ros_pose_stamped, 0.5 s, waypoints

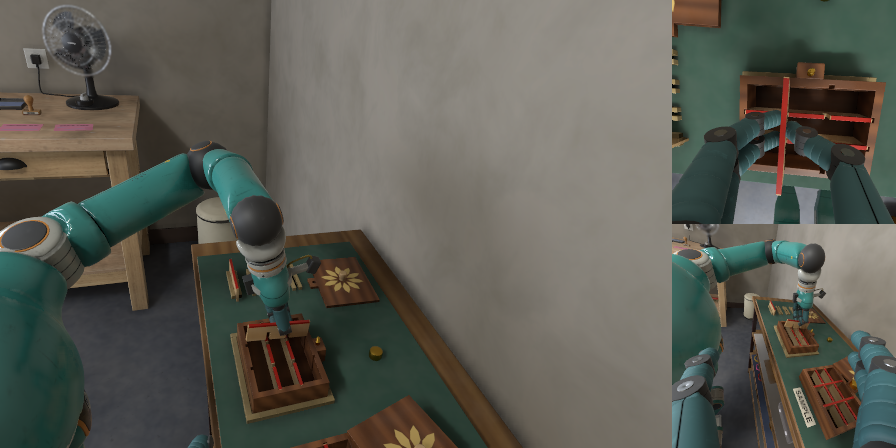R 243 -207 1121, 36 88 -29, 92 -28 28, 126, tips 0 -75 146, 12 74 147, -12 74 147. L 463 108 948, 22 9 -97, 1 -100 -9, 0, tips 0 8 145, 12 -8 146, -12 -8 146. Base. Camera 311 -433 1481, 34 80 -50, 94 -33 11
right_pose: {position: {x: 0.2434, y: -0.2066, z: 1.1215}, orientation: {x: -0.593, y: -0.542, z: -0.539, w: 0.253}}
right_gripper: {position: 0.1261}
right_thumb: {thumb_x: 0.0000, thumb_y: -0.0749, thumb_z: 0.1456}
right_index: {index_x: 0.0115, index_y: 0.0736, index_z: 0.1467}
right_middle: {middle_x: -0.0115, middle_y: 0.0736, middle_z: 0.1467}
left_pose: {position: {x: 0.4625, y: 0.1079, z: 0.9476}, orientation: {x: -0.993, y: -0.001, z: -0.113, w: 0.046}}
left_gripper: {position: 0.0000}
left_thumb: {thumb_x: 0.0000, thumb_y: 0.0079, thumb_z: 0.1452}
left_index: {index_x: 0.0115, index_y: -0.0084, index_z: 0.1465}
left_middle: {middle_x: -0.0115, middle_y: -0.0082, middle_z: 0.1461}
base: {forward: 0.0000, left: 0.0000, turn_left: 0.000}

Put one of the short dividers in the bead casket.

left_pose: {position: {x: 0.4626, y: 0.1080, z: 0.9388}, orientation: {x: -0.989, y: -0.003, z: -0.142, w: 0.047}}
left_thumb: {thumb_x: 0.0000, thumb_y: -0.0137, thumb_z: 0.1328}
left_index: {index_x: 0.0115, index_y: 0.0086, index_z: 0.1385}
left_middle: {middle_x: -0.0115, middle_y: 0.0075, middle_z: 0.1385}
base: {forward: -0.0001, left: 0.0000, turn_left: 0.000}
